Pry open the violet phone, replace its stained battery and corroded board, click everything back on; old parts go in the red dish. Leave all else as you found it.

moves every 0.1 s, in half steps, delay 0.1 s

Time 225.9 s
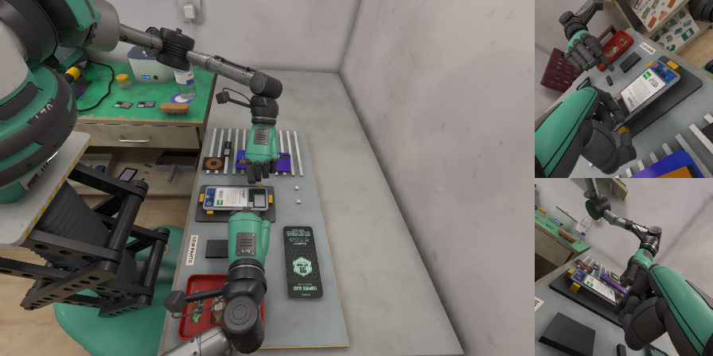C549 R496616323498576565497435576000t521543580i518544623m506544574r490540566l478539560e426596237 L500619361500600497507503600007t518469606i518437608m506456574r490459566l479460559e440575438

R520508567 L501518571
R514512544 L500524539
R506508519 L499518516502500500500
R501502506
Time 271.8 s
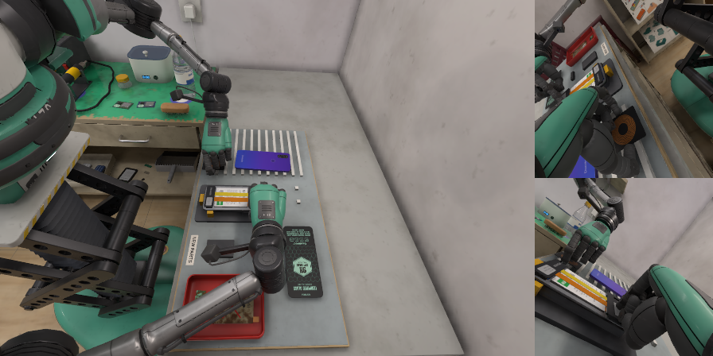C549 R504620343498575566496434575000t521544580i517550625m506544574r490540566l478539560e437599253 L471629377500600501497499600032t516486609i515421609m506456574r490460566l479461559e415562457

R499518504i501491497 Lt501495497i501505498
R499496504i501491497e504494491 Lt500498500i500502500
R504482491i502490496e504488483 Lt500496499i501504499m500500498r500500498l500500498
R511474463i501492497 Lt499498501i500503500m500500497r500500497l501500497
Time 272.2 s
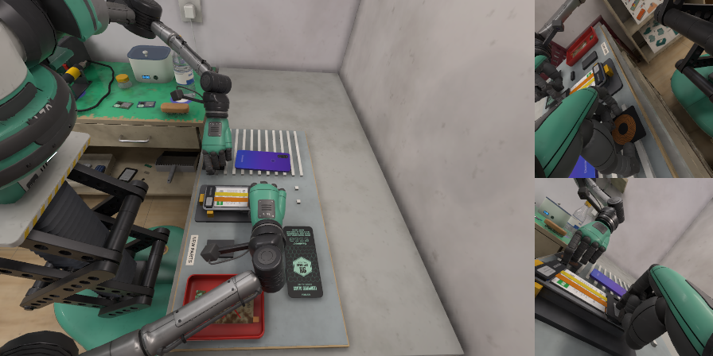C549 R504619343497576565497435576000t521544580i517549625m506544574r490540566l478539560e437598252 L471629377500600501497499600029t517483607i516422608m506456574r490460566l479461559e415562457

R516478431i500498499 Lt500496499i501505498m500500497
R519490408i499504502 Lm500500497r500500497l501499498
R522498409i499505502 Lm500500497r500500497l500499498
R518500429i499505502 Lm500500497
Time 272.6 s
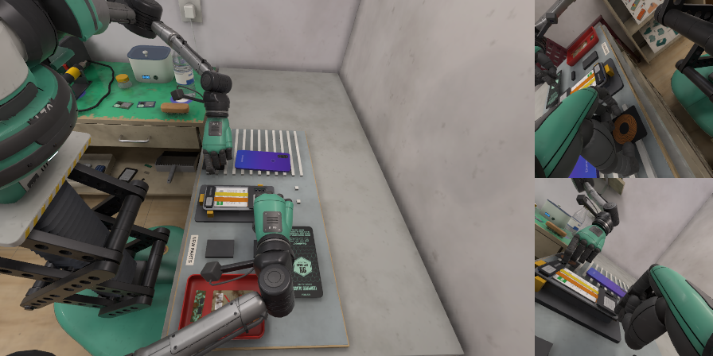C549 R507615330498577564497436577000t521544580i518543623m506544574r490540566l478539560e436595246 L471629377500600501497499600028t516483607i516423608m506456571r490460563l479461556e415562457

R509500457 Lt500496499r500499498
R503500483 Li500503499l500500499
R502500498
hold
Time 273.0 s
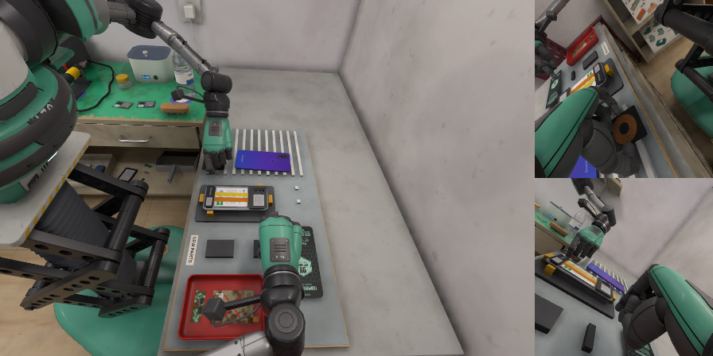C549 R509615319497577564497436576000t521544580i517548625m506544574r490540566l478539560e436594243 L471629377500600501497499600028t516483607i516423608m506456568r490459560l479460555e415562457

hold
R496500517
R491500535
R487502556e501506512
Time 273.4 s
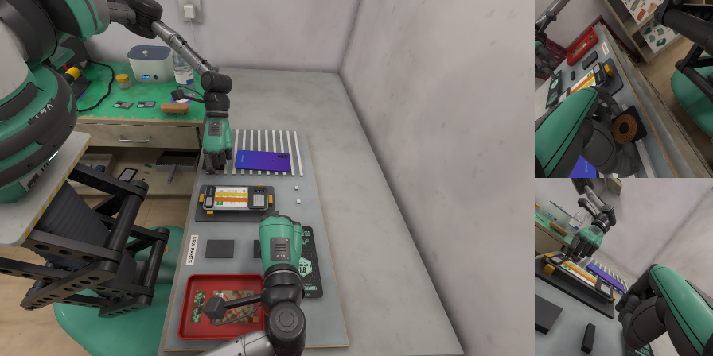C549 R509615320497577564497436577000t521544580i517548625m506544574r490540566l478539560e436594243 L471629377500600501497499600028t516483607i516423607m506456568r490459560l479460554e415562457

R484504569
R483502575500502500500
R483504573
R487508556
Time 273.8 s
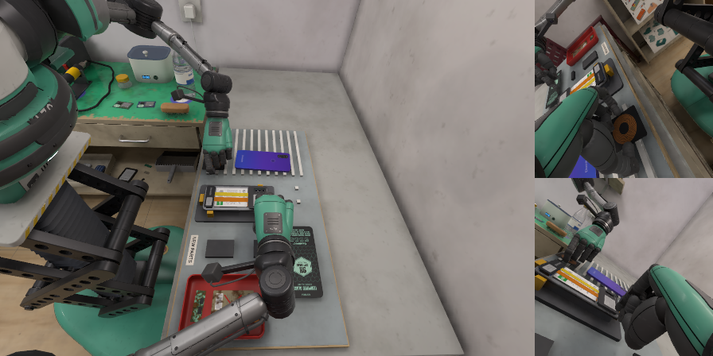C549 R506616334497577564497436577000t521544580i517548625m506544574r490540566l478539560e437596248 L471629377500600501497499600028t516483607i516423607m506456568r490459560l479460554e415562457

R493512534
R496514517
R497516505
R500514500
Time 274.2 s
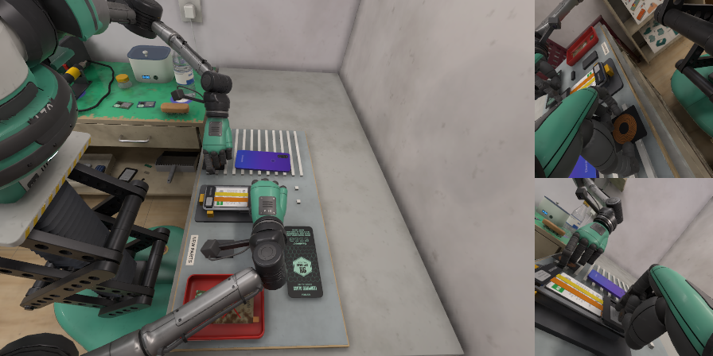C549 R504618343498577564498436577000t521544580i517548625m506544574r490540566l478539560e437598252 L471629377500600501497499600028t516483607i516423607m506456568r490459560l479460554e415562457

R502512498
R500516500
R500520500i500498499
R500524500
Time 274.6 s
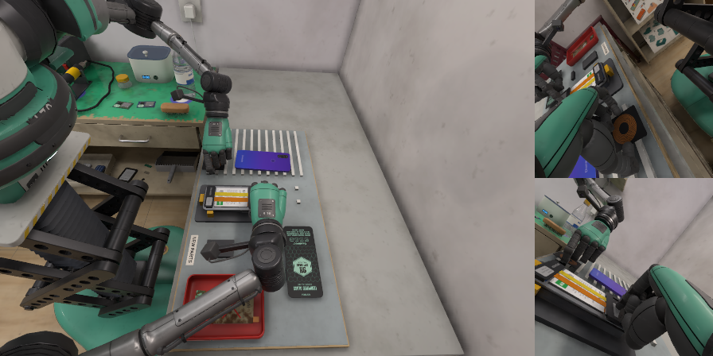C549 R504619343498576565498435576000t521544580i517550625m506544574r490540566l478539560e437598252 L471629377500600501497499600028t516483607i516423607m506456568r490459560l479460554e415562457

R500528502
R500532502i501496499
R501536504i501494498
R499536506i501493498
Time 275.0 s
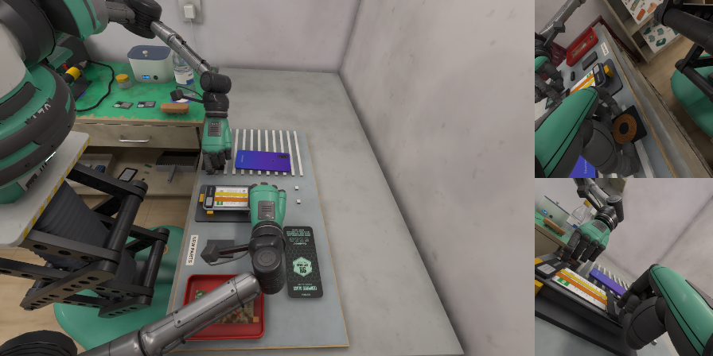C549 R504620342498575566497434575000t521544580i516555627m506544574r490540566l478539560e436599253 L470629377500600501497499600028t516483607i516423607m506456568r490459560l479460554e415562457

R499534506
Ri501491497
R501528506i502490497
R501506506i502489497
